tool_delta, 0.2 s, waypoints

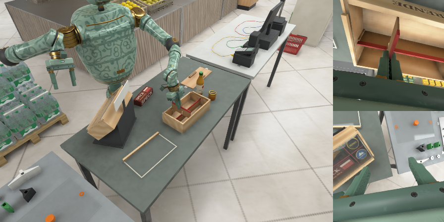R -487 605 846, 12 86 -49, -59 -34 -74, 80. L 64 912 1025, 26 94 -23, 66 0 75, 2. Base. Camera 1020, -1 68 74, 100 2 0

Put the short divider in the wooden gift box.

R501500500501499499499 L502501507500500500498 B500500500
